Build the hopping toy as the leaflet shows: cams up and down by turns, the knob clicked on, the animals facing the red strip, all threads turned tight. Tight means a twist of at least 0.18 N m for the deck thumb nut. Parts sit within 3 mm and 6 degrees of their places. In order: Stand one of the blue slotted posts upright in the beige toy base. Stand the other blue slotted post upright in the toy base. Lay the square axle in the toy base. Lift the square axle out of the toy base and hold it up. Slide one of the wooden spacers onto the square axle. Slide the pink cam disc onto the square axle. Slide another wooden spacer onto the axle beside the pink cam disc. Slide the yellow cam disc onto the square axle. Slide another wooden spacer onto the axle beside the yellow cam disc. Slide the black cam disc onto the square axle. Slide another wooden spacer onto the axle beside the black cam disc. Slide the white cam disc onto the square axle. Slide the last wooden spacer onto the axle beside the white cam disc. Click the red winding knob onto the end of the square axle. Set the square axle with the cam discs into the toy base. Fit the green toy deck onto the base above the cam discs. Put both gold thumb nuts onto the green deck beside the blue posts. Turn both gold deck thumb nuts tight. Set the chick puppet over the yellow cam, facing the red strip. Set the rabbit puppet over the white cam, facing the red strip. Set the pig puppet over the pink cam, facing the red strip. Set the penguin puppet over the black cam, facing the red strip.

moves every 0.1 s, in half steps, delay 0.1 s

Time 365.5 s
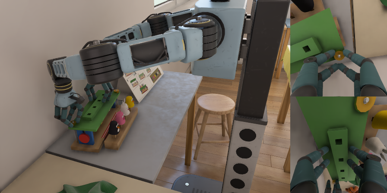C528 R443626486494597477596499472048t518469631i519532631m481529631r481468631e512558537 L423627443500600500443500418016t520517630i519485630m481494627r481505627e471549389

Ri500499500m500497500 L511500512500570500500t499487494i500518490m500520488r500479488
Rm500499500 L508498508500548500500t499489496i500515493m500517491r500482491
Rm500501500 L505498505500524500500t499508504i500490505m500492504r500508504
Rm500502500 L503500503500508500500t499502502i500498502m500501501r500499501
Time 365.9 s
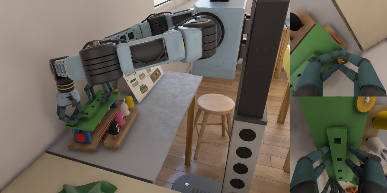C528 R443626486494597477596499472048t519469631i519532631m481525631r481468631e512558537 L424627445500600500415500448000t519508627i519497626m481494627r481505627e471550389

Rm500503500 Lt499496498i500506497m500509496r500492496
Rm500504500 Lt499497499i500506497m500507497r500494497
Rt499500500m500504500 L502500501t500500501i500500501m500501500r500499500
Rt499499500 L502496501500494500500t500502502i500497502m500499501r500502501
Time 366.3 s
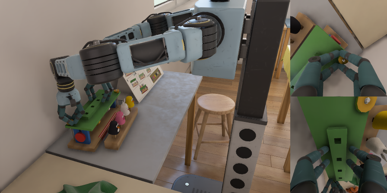C528 R443626486494597477596499472047t519469631i519532631m481528631r481468631e512558537 L424627445500600500413500452000t519508628i519496627m481494628r481505628e471550389

Rm500502500 L502490501500486500500i500496501m500498500r500503501
L500482500500472500500t499505501i500493501m500495501r500506501
Ri500499500 L496474501500458500500t499511501i500486502m500488502r500514502
L484480502500450500500t500515501i500483502m500484502r500518502
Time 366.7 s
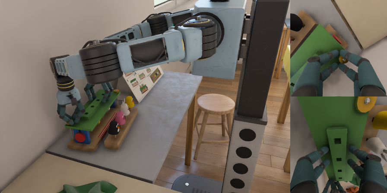C528 R443626486494597477596499472047t518468631i519532631m481531631r481468631e512558537 L424626445500600500416500445003t519511630i519492629m481491629r481508629e471549389

L472488505502446500500i500486501m500486501e491494523
Rt500500501 L470496505502454500500
L477498506500464500500t500502500
L486500503500478500500
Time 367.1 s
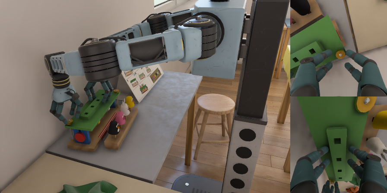C528 R443626486494597477596499472047t518468631i519531631m481531631r481468631e512558537 L420623446501600500437501423034t519525631i519475631m481475631r481525631e470548391

hold
hold
Rt501500500
hold
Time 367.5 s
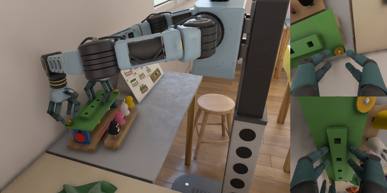C528 R443626486494597477596500472047t519468631i519531631m481531631r481468631e512558537 L418624446501600501444501417036t519526631i519474631m481474631r481526631e470548393

hold
L500504502499500502500
L500512502
L499518502
L498518500
Rt500500499
